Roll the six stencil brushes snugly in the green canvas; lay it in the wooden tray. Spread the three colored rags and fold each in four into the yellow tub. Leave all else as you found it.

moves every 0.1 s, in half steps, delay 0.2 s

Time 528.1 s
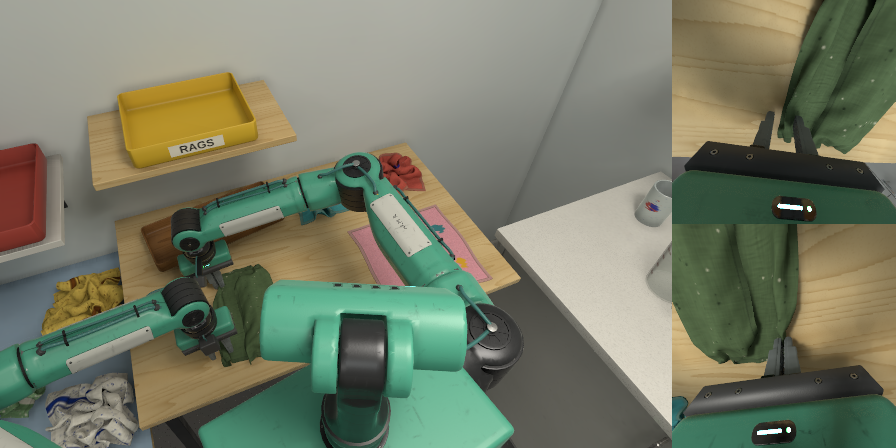C548 R431728406510599504408510462003e516654420 L440727362511599504592488538028e361660305

L502502500
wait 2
L502502500500500500497
hold
L504502500500500500497
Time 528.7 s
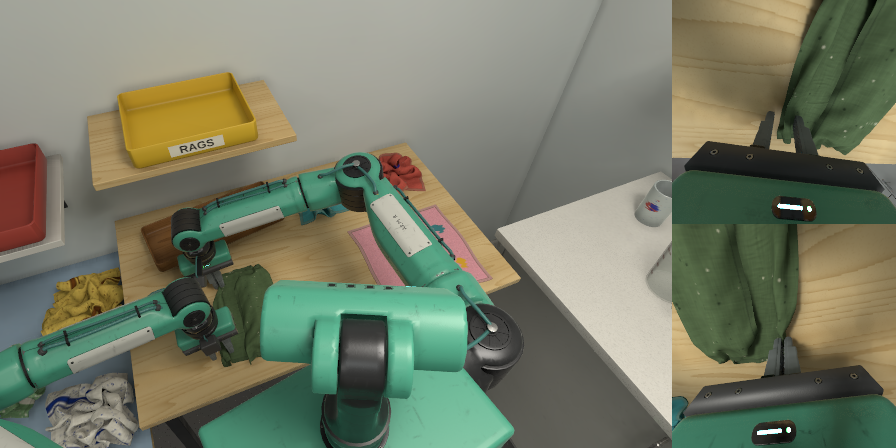C548 R431728406510599504408510462003e516654420 L440727362511599504592488538028e361660305

hold
L504502500500500500497
hold
L502502500500500498497
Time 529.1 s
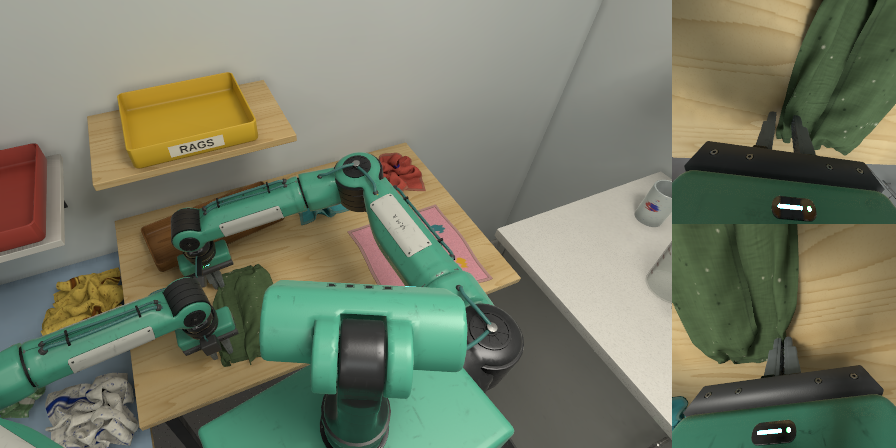C548 R431728406510599504408510462003e516654420 L440727362511599504592489539023e361660305

hold
L502500500500500500497
hold
L502502500500500500497
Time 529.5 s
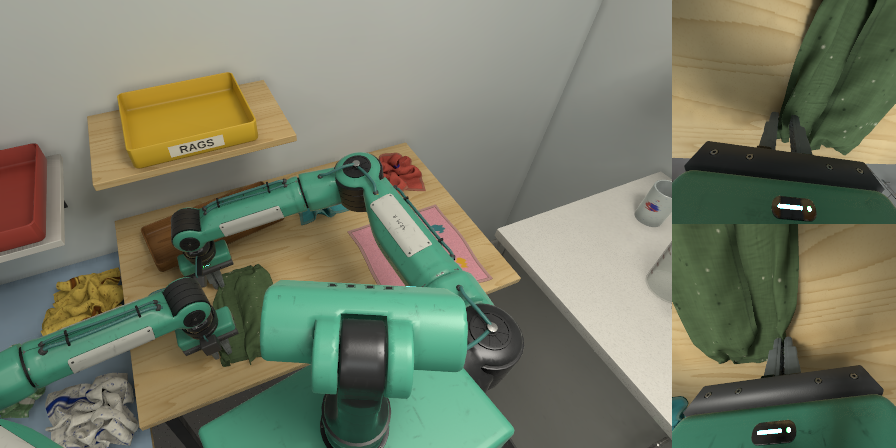C548 R431728406510599504408510462003e516654420 L441727362511599504591488539017e361660305

hold
L502502498500500500497
hold
L502500500500500500497
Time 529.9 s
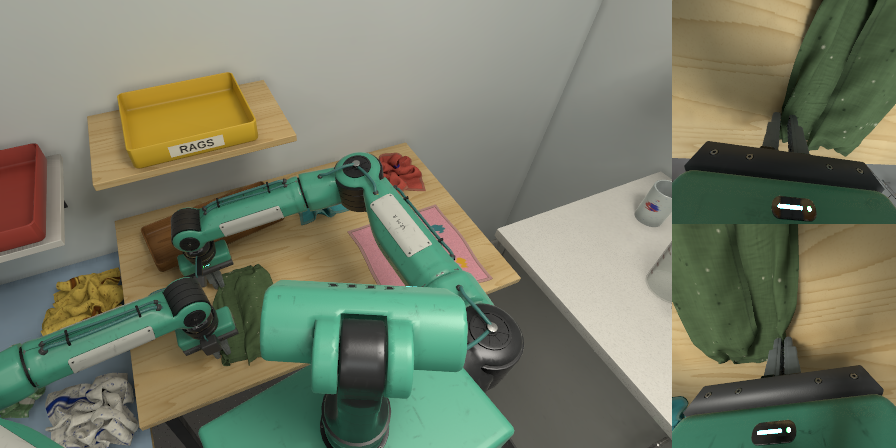C548 R431728406510599504408510462003e516654420 L441727362511599504592488539012e361661305

L504502500
hold
L504502498
hold
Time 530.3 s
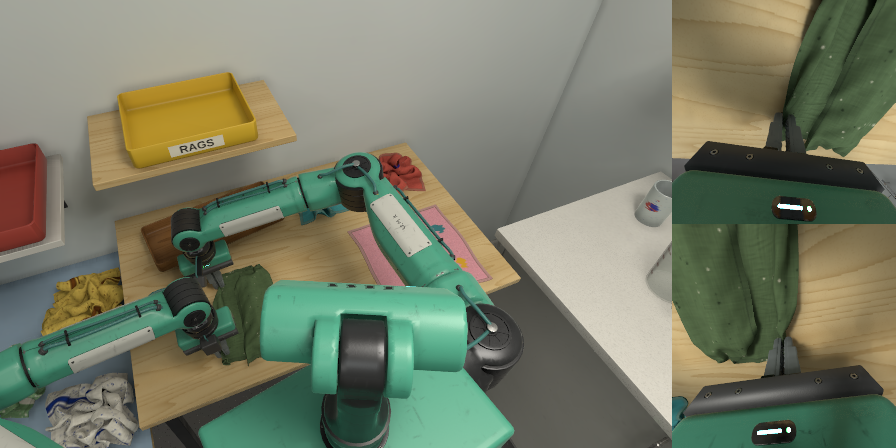C548 R431728406510599504408510462003e516654420 L441727362511599504591488539006e361661305

L504502500
hold
L504500500
hold
L504502500500500500497
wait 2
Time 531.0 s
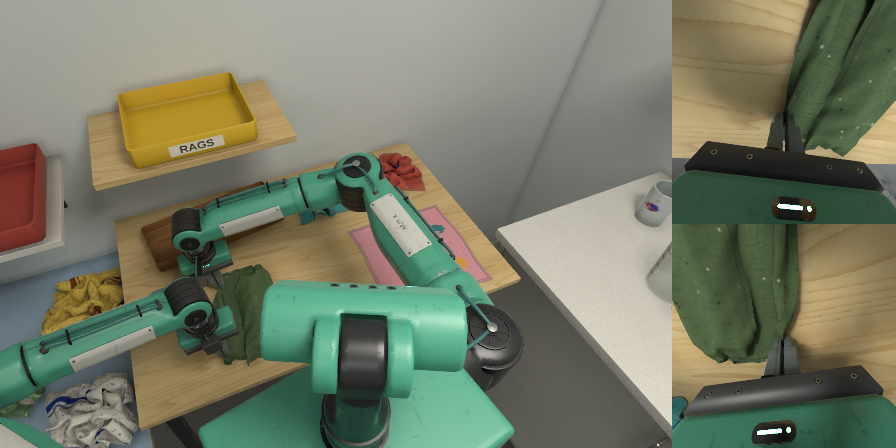C548 R431728406510599504408510462003e516654420 L441727362511599504592488539004e361661306

L504502500
hold
L504502500500500500507
hold
hold
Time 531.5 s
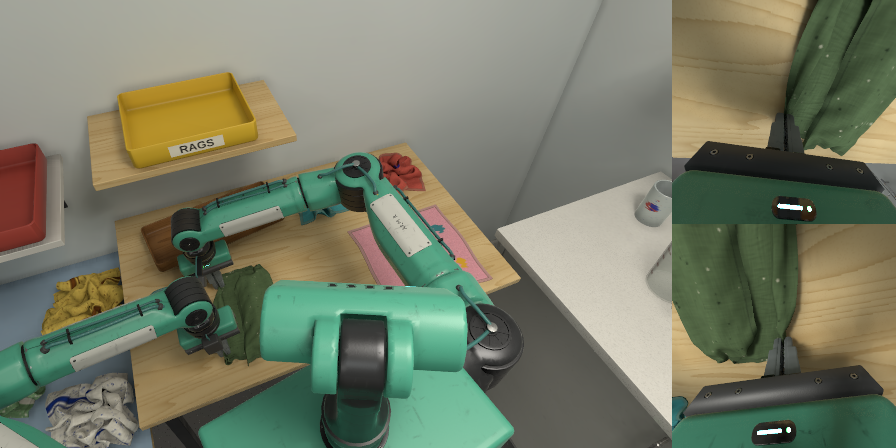C548 R431728406510599504408510462003e516654420 L442727363511599504592488538003e361661306

hold
hold
L504502500
hold
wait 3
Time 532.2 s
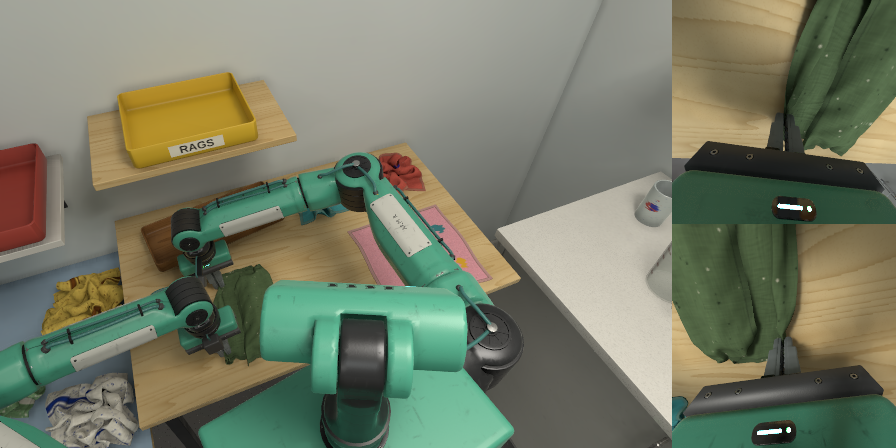C548 R431728406510599504408510462003e516654420 L442727363512599504591488538003e361661306

R502496500500500498504 L504496500500500500504
R502490500502500496500 L506492502502500498500
R504484502504498494500 L508486502
R506480502504498494500 L510482502504500496500
R506480500504500494500 L512480501504500496500
R508480500504500494500 L512480501504500496500
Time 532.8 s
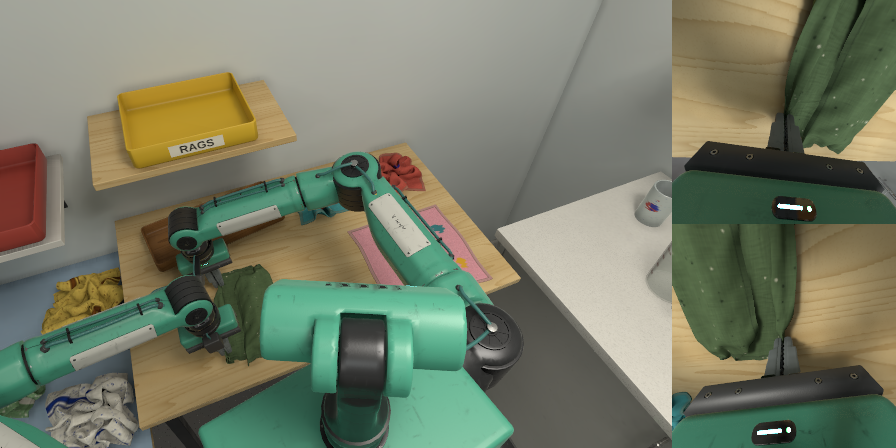C548 R431726406512599505408513462002e515653419 L443726363513599505591487538003e361660306

R510482504506500494500 L512480503504500496500
R512482503506500496500 L512482503504500494500
R514484503506498496500 L512482503504500496500
R516484505504498496500 L514482503504500496500
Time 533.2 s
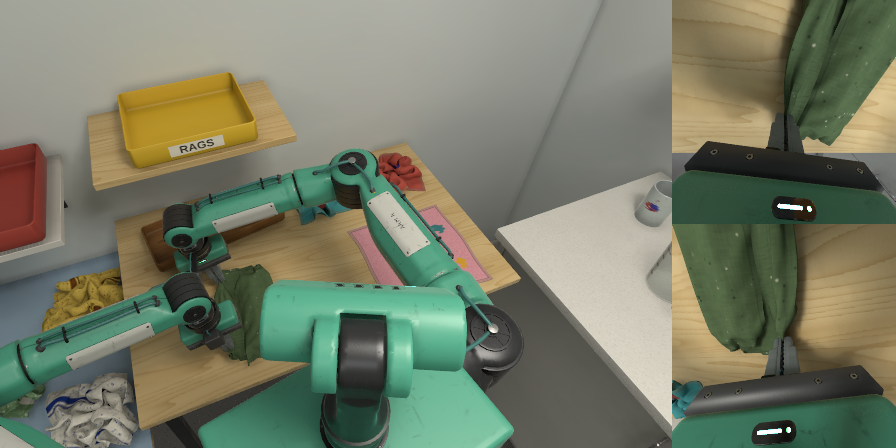C548 R433722407517598508409519462002e514650418 L445722364516598508591482538003e361659306

R516484505504500496500 L516482505504500496500
R516484505506500496500 L514484505504498496500
R516486505506500496500 L514484505506498496500
R516488505504500496500 L516486505506500496500
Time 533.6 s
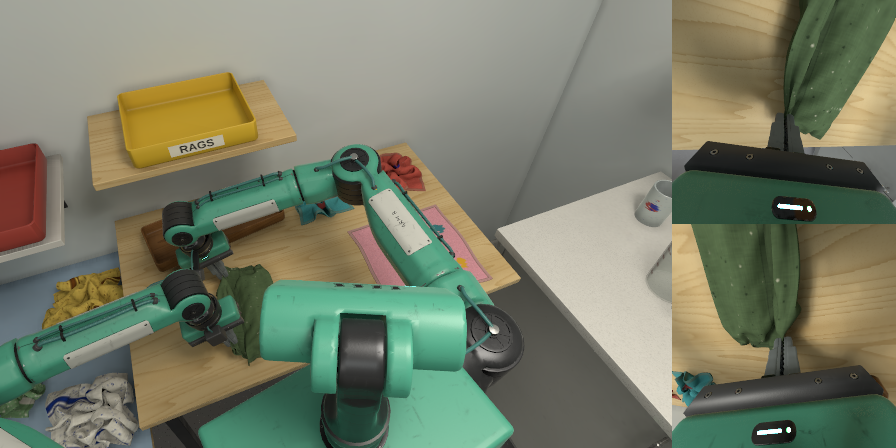C548 R435719408520597512410523462002e514648419 L447718365519598510590478537003e361659306

R516488505504500496500 L518488505504500496500
R518488505504498496500 L518488505504500496500
R518488505504498496500 L518488505504500496500
R518488505504500496500e504488500 L520488505504498496500
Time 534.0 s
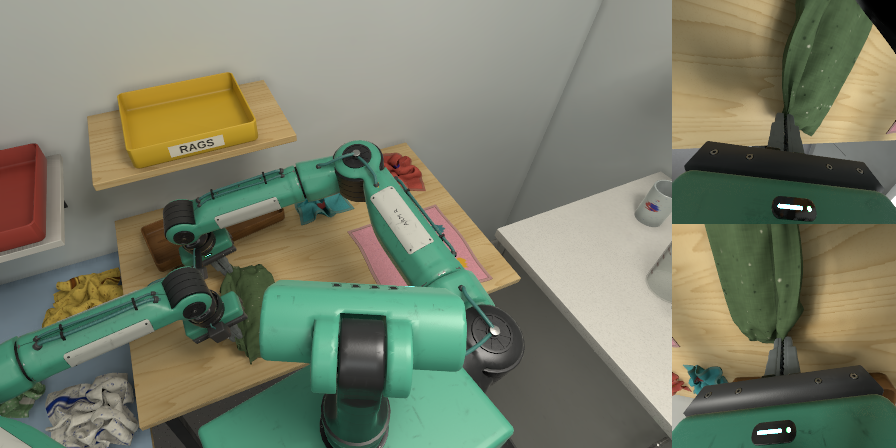C548 R438717409523596515411527463002e515646419 L450715366522596514589474537003e361659306

R516488505506500496500e506486500 L520488505504498496500
R516488505e504488500 L518488505506500496500
R516486505504498496500e504490500 L516486505506500496500
R514484505506498496500 L516484505506500496500
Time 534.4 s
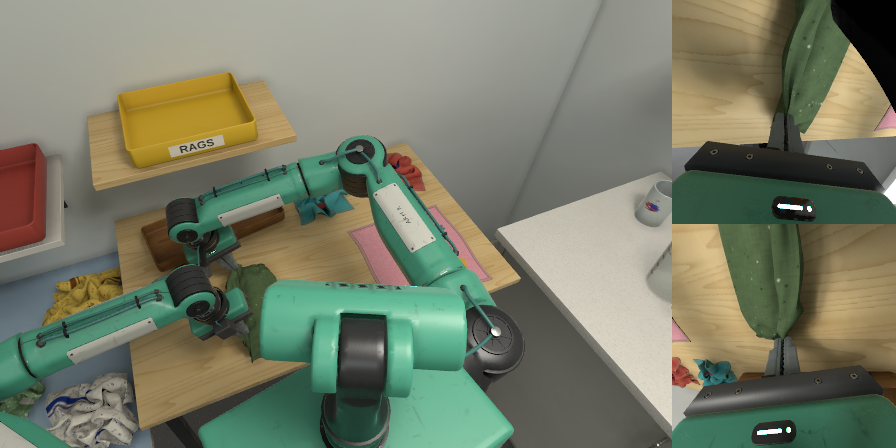C548 R442714410526595518412531463002e517643419 L454713367525595517588470537003e362658308

R514484503506500496500 L516484505506500496500
R514484503506500496500 L514484505504498494500
R514484503506498496500 L514484505504498494500
R514484505504498496500 L514486505506498496500
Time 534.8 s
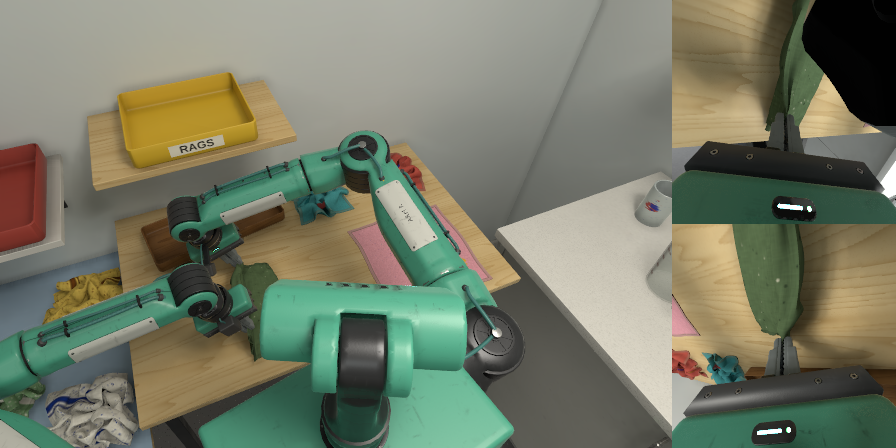C548 R445712412529593522413535464002e518640419 L457710369528594521587466536003e362658309

R516486505504500496500 L516486503506500496500e502494506
R516486503504500496500 L516484503504500496500
R514486503506498498500 L514484503504498498500
R512488503504498498500 L514488503504498498500
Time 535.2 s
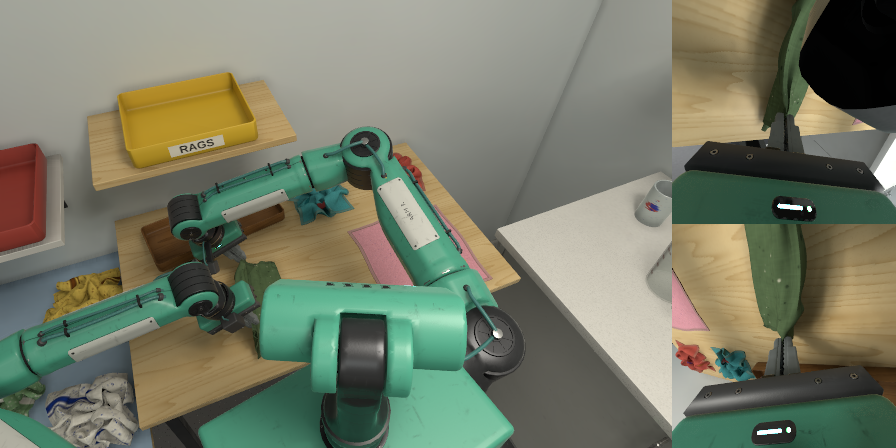C548 R447709413531592525415539464002e519637419 L460707370532592524585461535003e363658309

R510488504504500498500 L512488503504500498500
R508490502502500498500 L508492502502500498500
hold
L504498500
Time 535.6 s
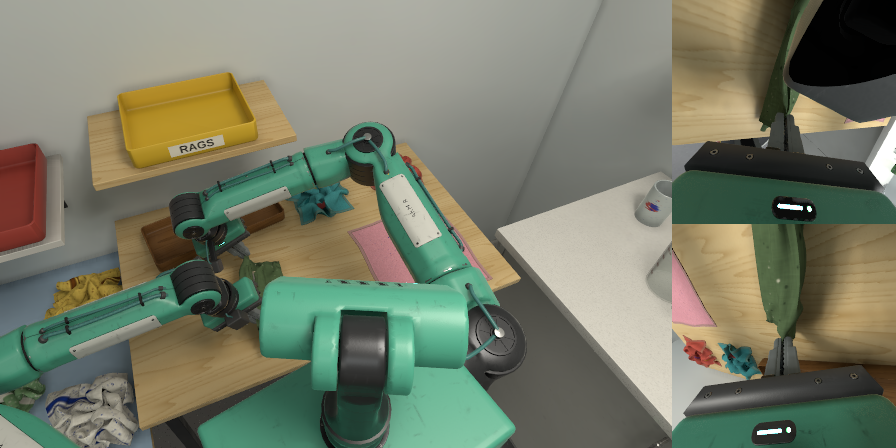C548 R450706414533590528416542465002e520635419 L462704371533590527584459535003e363657310

hold
hold
hold
hold
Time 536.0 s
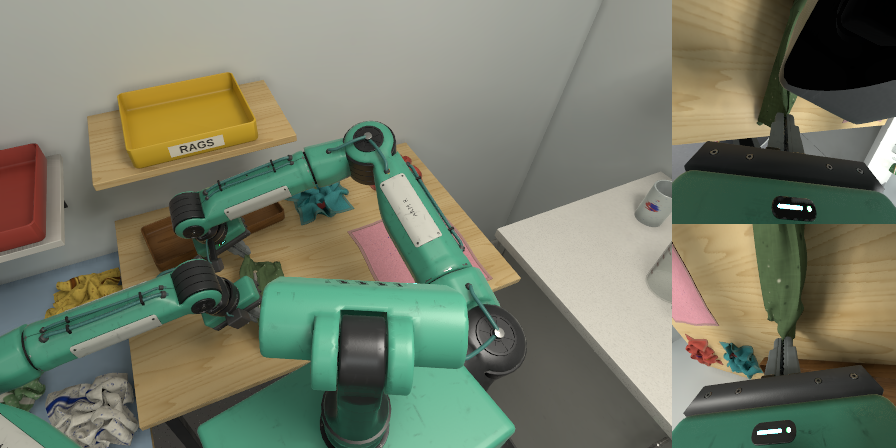C548 R450706414533590529416542465002e520635419 L463704371534590527584458535003e364657311

R506496500502500500500 L504494500502500500500
R510492502504498498500 L508490502504500498500
R514490501504498496500 L512488501504500496500
R514488501506498496500 L514486503504498496500
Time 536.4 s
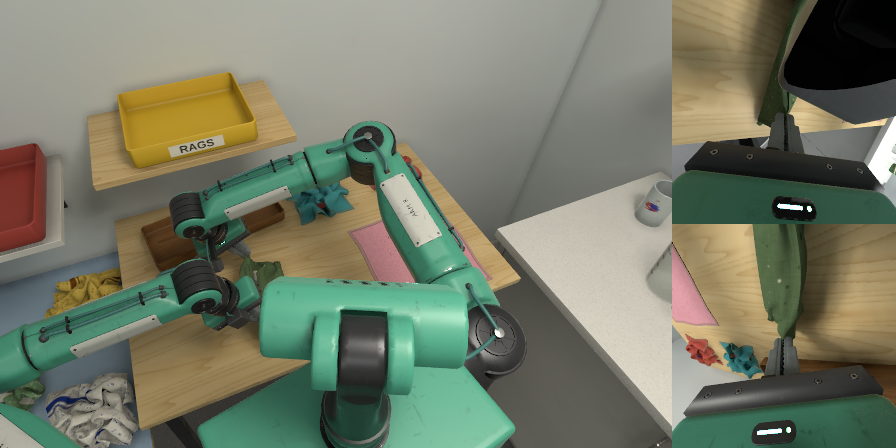C548 R450705414533590529416542465002e520635419 L463704371534590527584458535003e364657311

R514486503506498496500e500486496 L514484503506498496500
R516486505506500496500e500474492 L514484503506500496500
R516486503506500496500e500470490 L514484503506500496500
R514486503506498496500e498474490 L516484505506498494500
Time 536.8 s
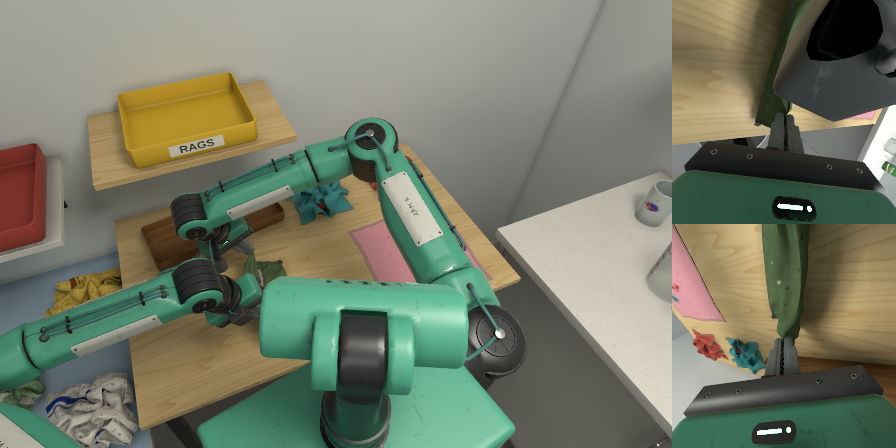C548 R453703415536588533418546465002e521632419 L465701372536588531582454534003e364657311

R514484503506498496500 L516484505506498494500
R514484503506498496500 L514486505504498494500
R516486505506498494500 L514484503504498494500
R516486505504500494500 L514484503504500494500
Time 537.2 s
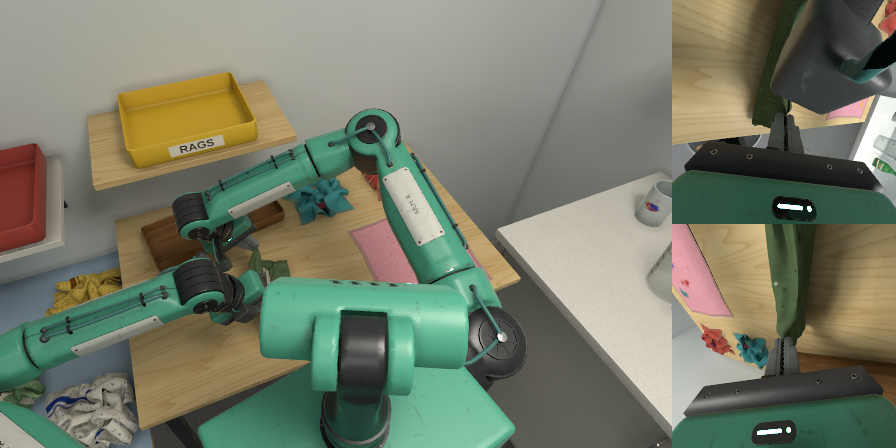C548 R456701416538585537420550467002e521626417 L468698373540585534580450533003e364657312

R514484503504500494500e500484494 L516486503506500496500
R514484503506498494500e497474488 L516486505506498496500
R514486503e493474486 L514486503504498494500
R512488503504500496500e497476488 L512486503504500494500
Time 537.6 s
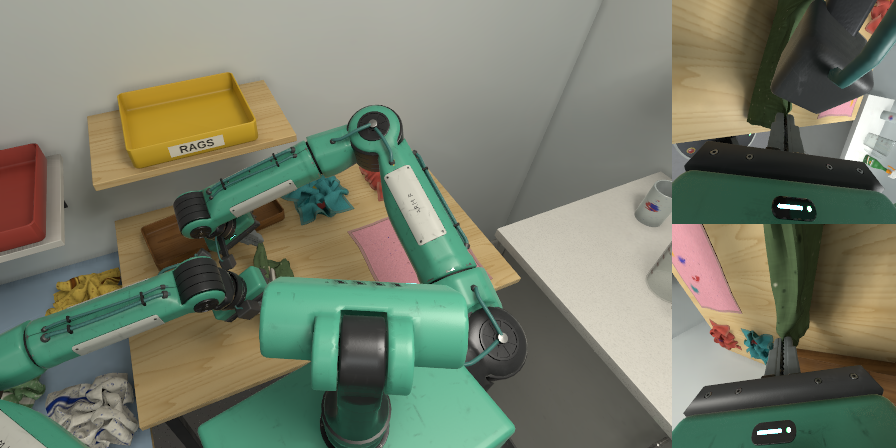C548 R459698417541582540423555468002e522623416 L471695375543582537578445532003e365657313

R510488504504500496500 L510488504504500496500
R506492502 L508494502
R504494500 L506496500
hold
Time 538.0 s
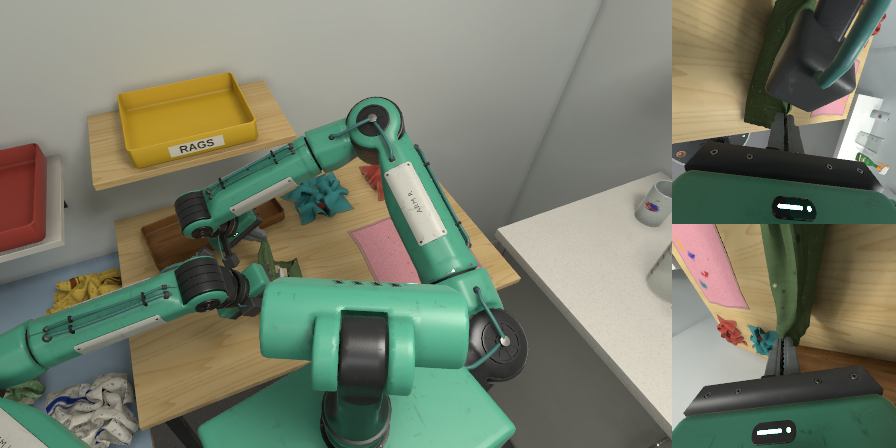C548 R461695418544579543425558469002e522618414 L473692376546580540575442531003e365657314

hold
hold
hold
hold
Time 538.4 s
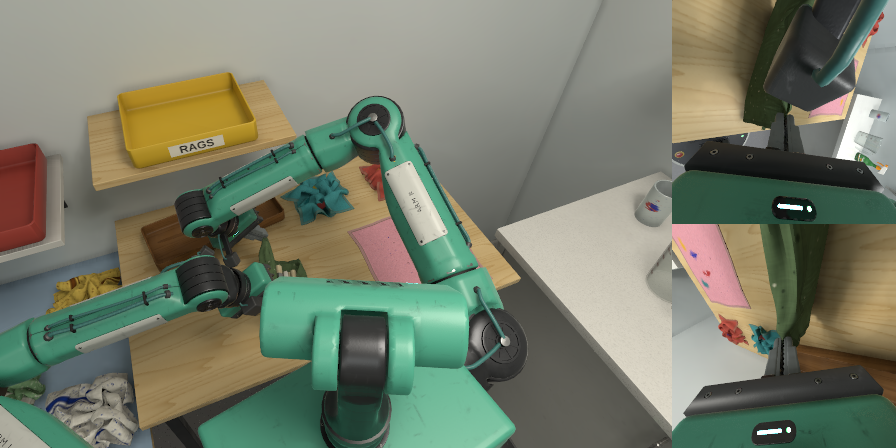C548 R461695418544579543425559469002e522618414 L473692376546579540575441531003e365657314

hold
hold
R510500500500500502500 L508500498500502502500
R516500499500502504500 L514500497498502506500
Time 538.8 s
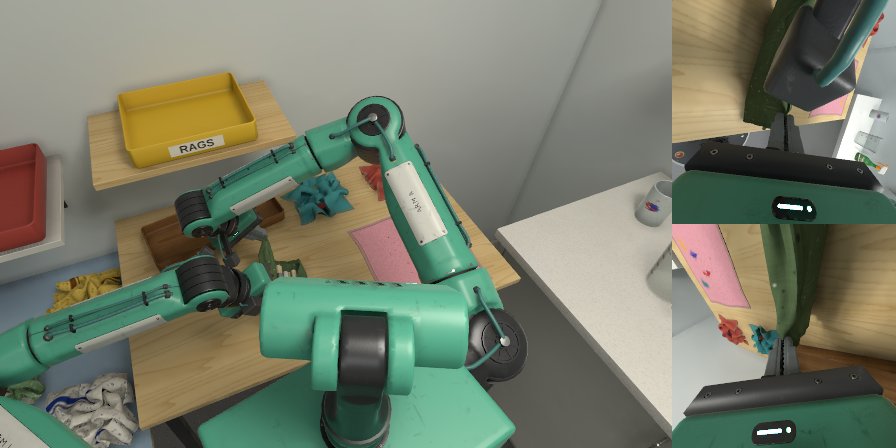C548 R461695418544579543425559469002e522618414 L473692376546579540575441531003e365657314

R524498501498504508500 L522500499496504510500
R530498503496504510500 L528498499495506514500
R532498502497504512500 L528500499495506514500
R530500501499504512500 L528500497495506514500
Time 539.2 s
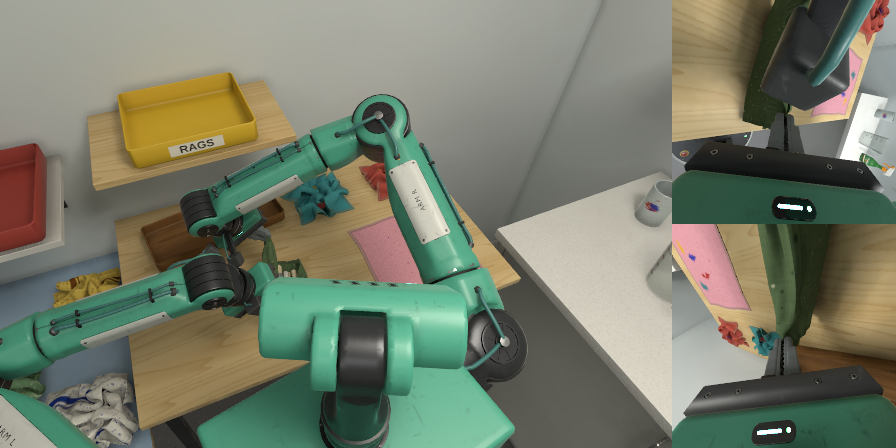C548 R464695418542580542423556470002e526617415 L476692375543582538578445530003e368655318

R530500501498504510500 L526502497495506514500
R530498503498504510500 L524502497495506514500
R528500503497506512500 L524504497495506516500
R528502501497506514500e549500510 L526504497495506516500
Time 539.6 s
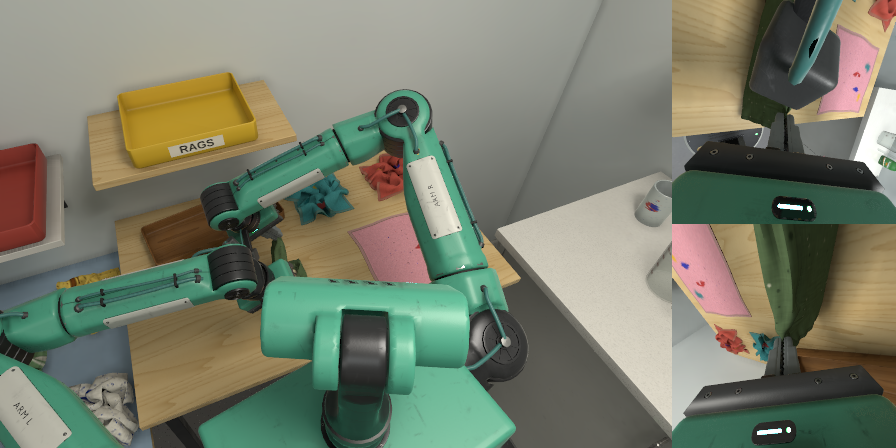C548 R470695419536585539418549471002e535617418 L481693375536588533585455529003e374650327

R530504501495506516500 L526506497495506516500
R530506501493508518500 L524508497495508516500e540474534
R528510503493508518500 L524510499497508516500
R526512503493508520500 L522510499497506518500
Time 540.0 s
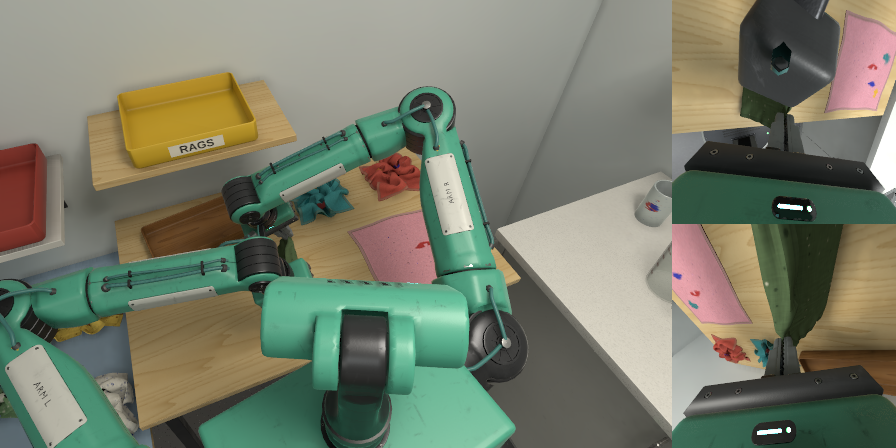C548 R476696420529589535412539474002e547617420 L486694375526593528591467526003e383645335

R522512501493508520500 L520510499495506518500
R522510499493506518500 L520510497495506518500
R520510499493504518500 L520510497497504516500
R518510501493504520500 L518510497497504516500
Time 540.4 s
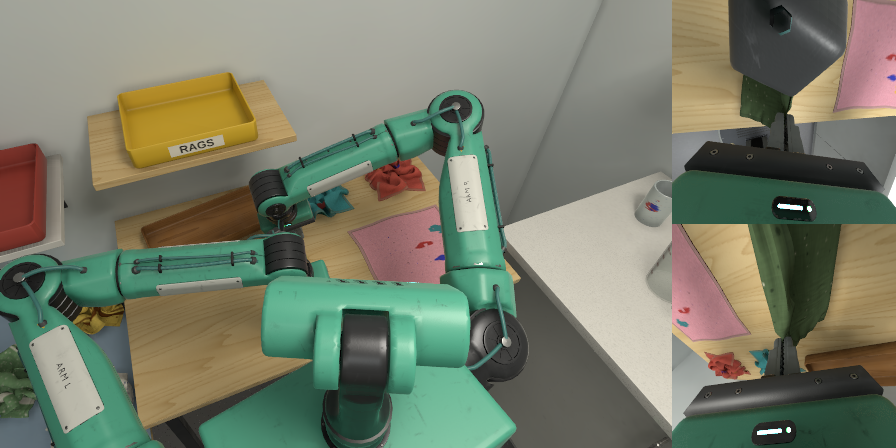C548 R482699421517594529406524478002e560621423 L491697375515596523595480522003e392640343

R516512499493504520500 L516512497495504518500
R514512499493504520500 L516512497495504518500
R512510499493504518500 L514512497495502516500
R510506498493502516500 L510510498497502514500
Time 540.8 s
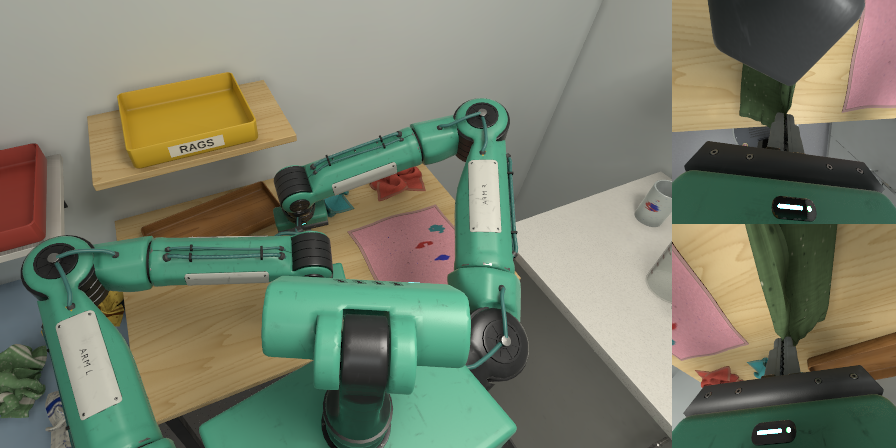C548 R486702421504597523402509480002e573626424 L495699375503598520598493520003e403636349

R506506498495502512500 L508508498497502512500
R504504498496502510500 L506504498498502508500
Re510502498 L502502498
L500500496500500502500
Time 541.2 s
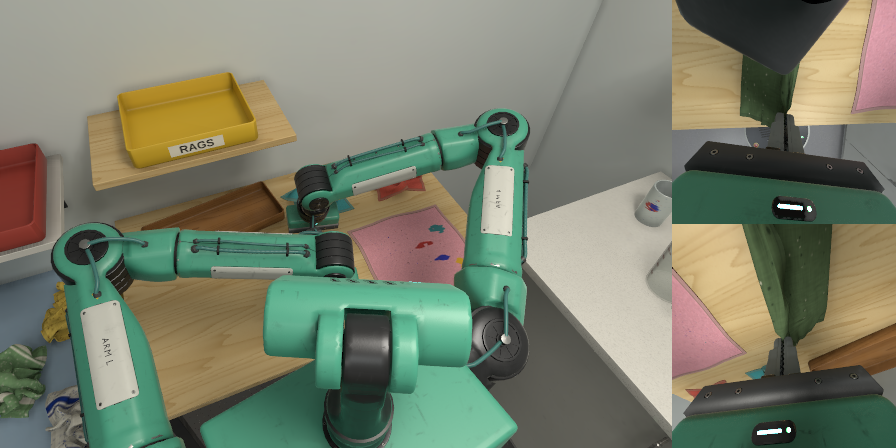C548 R488704421492598518402496482002e583631423 L498702376492598516598505518003e411634353

hold
hold
hold
hold
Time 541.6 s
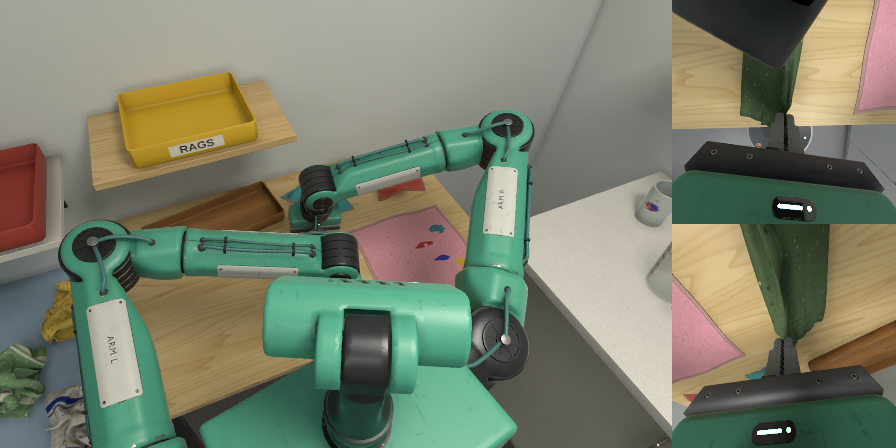C548 R489704421490598517402493482002e584631423 L498703376490598516598507518003e413634354

R498498496 L498498496
hold
L498498496
hold
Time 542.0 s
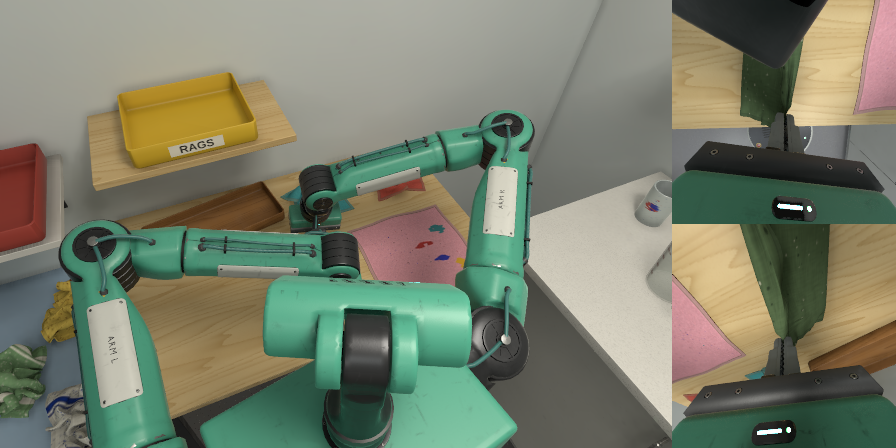C548 R489704421490598517402493482002e584631423 L498703376490598516598507518003e413634354

hold
R502498498500500502500 L502498496
R504498498500500504500 L504496496498500502500
R506496500498500506500 L508496498498500506500
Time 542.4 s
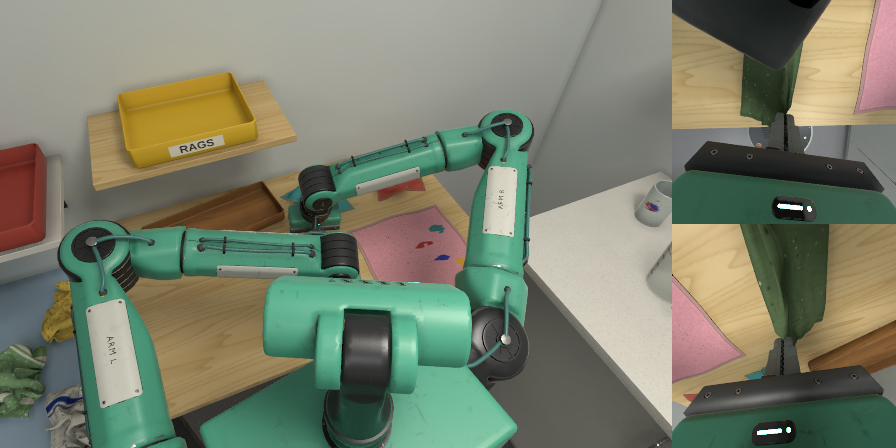C548 R489704421490598517402493482002e584631423 L498702375490598516598507518003e413634354

R510496500498500506500 L510496498498500508500
R512496499498500506500 L512496497498500508500
R510496500498500506500 L510496498498500506500
R508496500498500506500 L510496498500500506500
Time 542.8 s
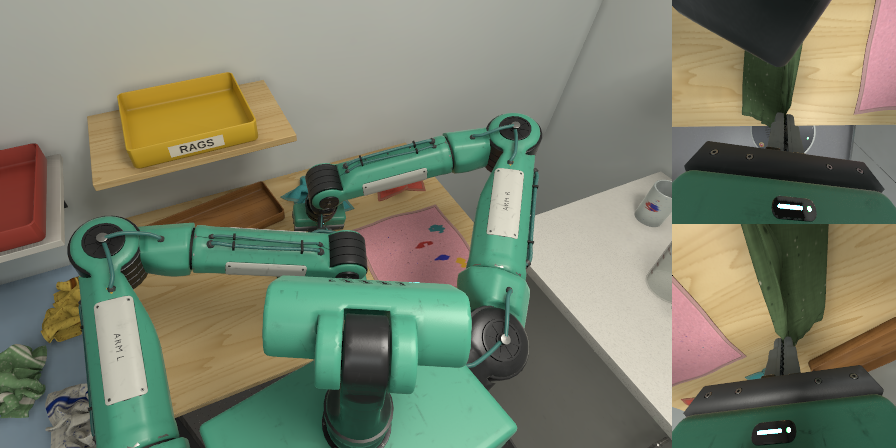C548 R490704421486598516402489482002e588632422 L500702376486598515598511518003e416633355

R506496500498500506500 L508496498500500506500
R506496500498500506500 L506496498
R504496500 L504496498498502504500
L502496496
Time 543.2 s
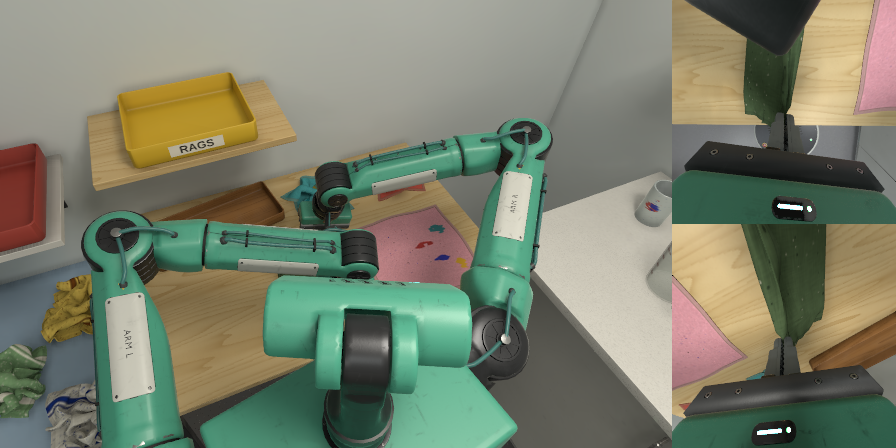C548 R492703422481597515403484483002e593634421 L502702376481597515597516517003e421631356

R500498498 L500498496500500500500
hold
L500498496
hold
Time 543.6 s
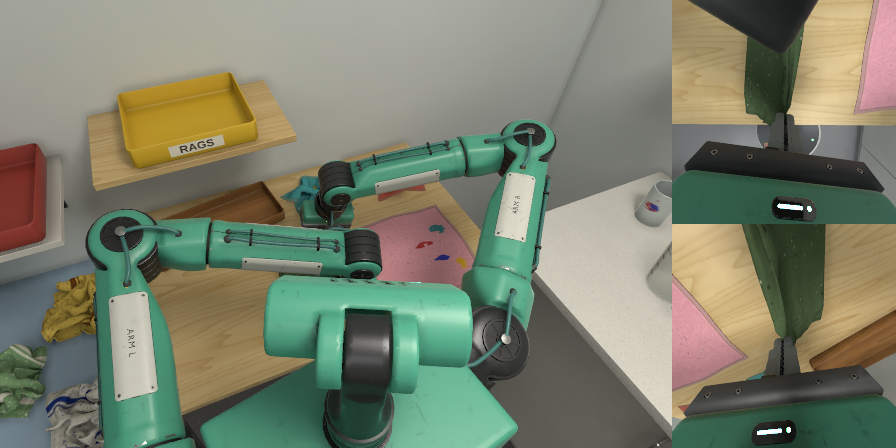C548 R493703422480597514403483483002e595635420 L502701376480597514597517517002e423631356

hold
R502496498 L502496498
R502492498502500502500 L504494498500500502500
R504490498502500504500 L506490498
R508488500502502504500 L508488498500500502500
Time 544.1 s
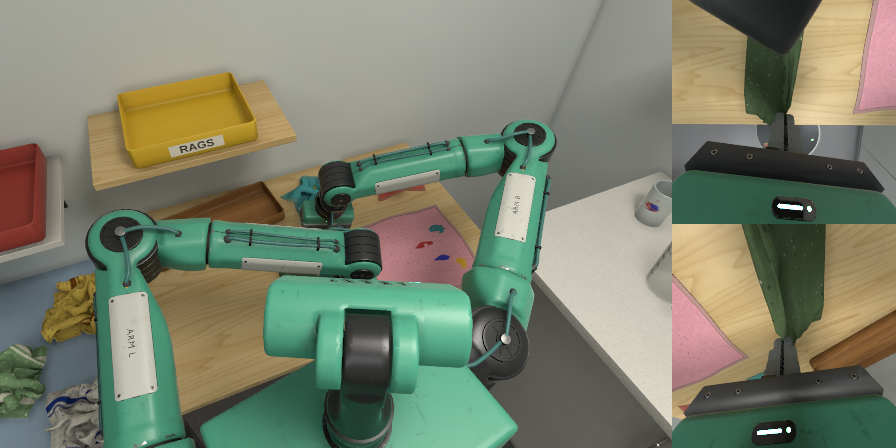C548 R493703422480597514403483483002e595635420 L503701376481597514597517517002e423631357

R508488500 L508488500498500502500
R506488500502500502500 L506490500498500502500
R506488498502500504500 L504490500500500502500
R506490498 L504490498500500502500
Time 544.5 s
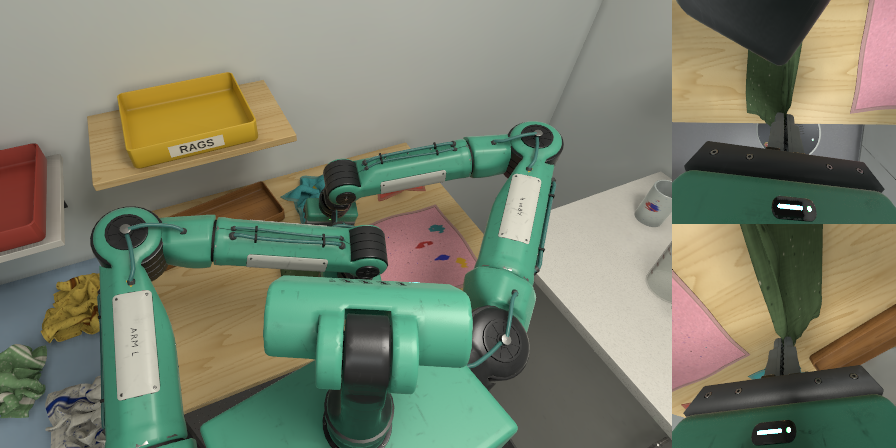C548 R494701422478596516403481483002e598635419 L504699376479597514597519517002e425630357

R504492498502500502500 L506492498500500502500
R502494498 L504494498
hold
R500496498
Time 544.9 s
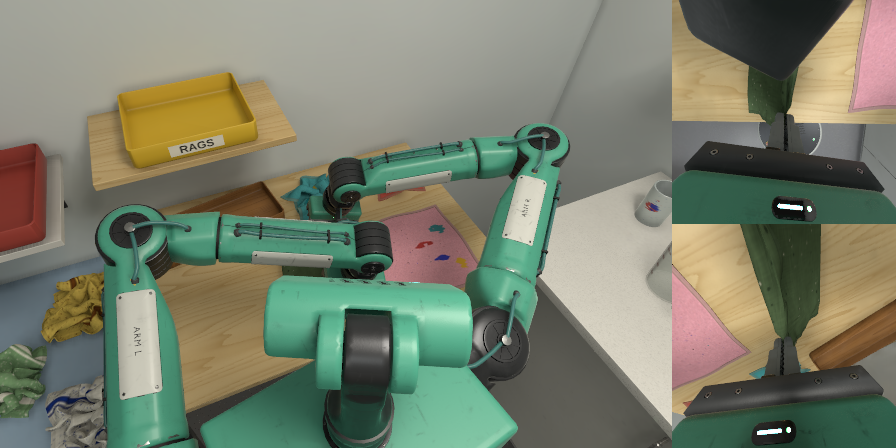C548 R496700422476596517404479483002e600635418 L505698377477596513596520517002e427629357

hold
hold
hold
R504504498 L504504498500500502500
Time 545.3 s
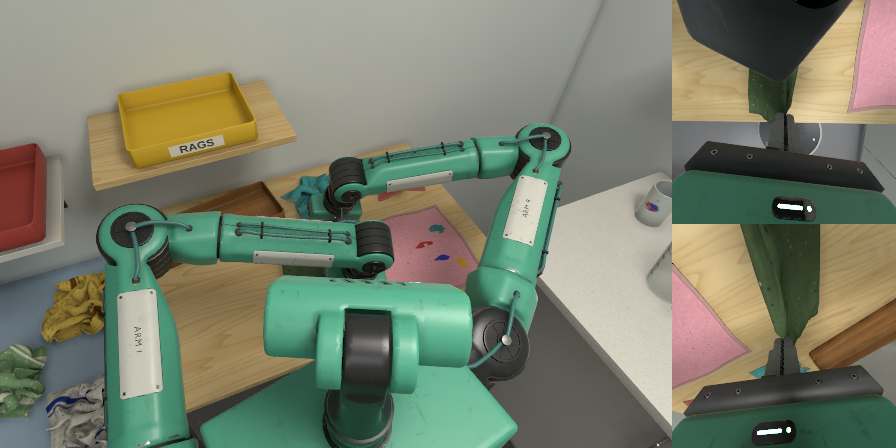C548 R496699423476596517404479483002e601635418 L505697377477596513596520517002e427629357

R508508498498500502500 L508510498
R512514497 L512514499498498502500
R514518499496500502500 L514518499498498504500
R514522499496500502500 L512522499498500504500
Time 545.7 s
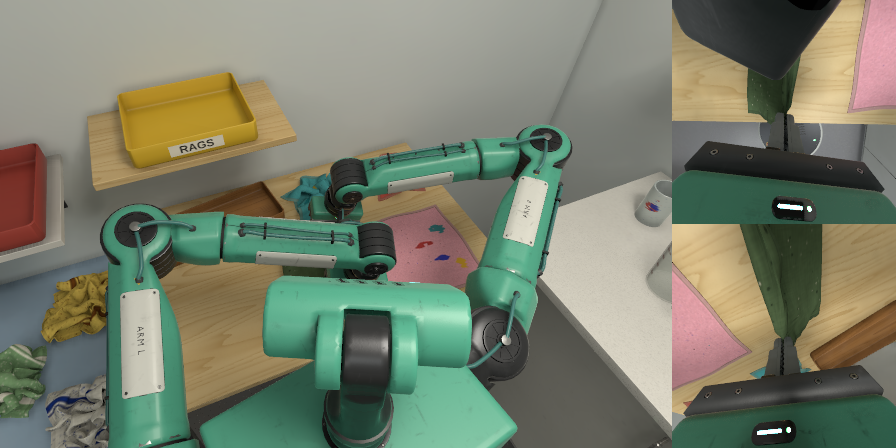C548 R497700423476596516404478483002e602636418 L506699377476596513596521517002e429629358

R512522499496500504500 L512522499
R510520498496498502500 L512522499498500502500e522510507
R510522498e510508496 L510522498498500504500e522508507
R510522500498500500500e510506496 L510524498e520512507
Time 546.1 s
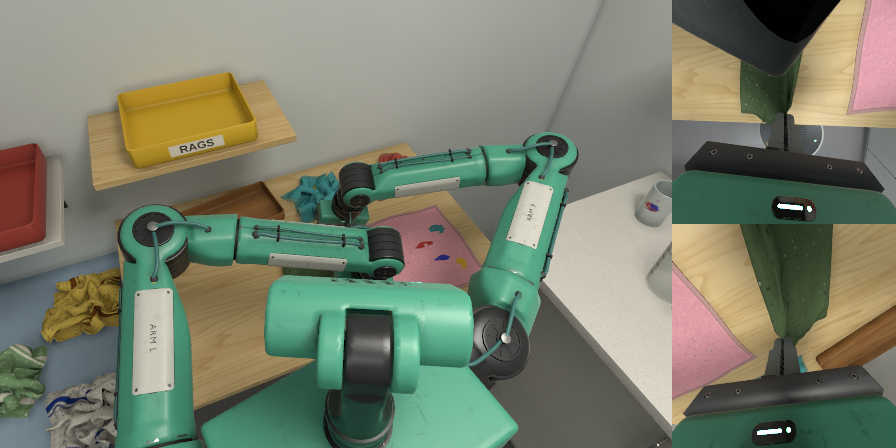C548 R500705423474595514404476484002e606640416 L509703377474596512596524517002e433632359

R510522500496500502500 L510524500498500502500e518514507
R510524500 L508524500498498502500
R508524500498500500500 L506524498498498502500
R504522498496498500500 L504524498498500502500
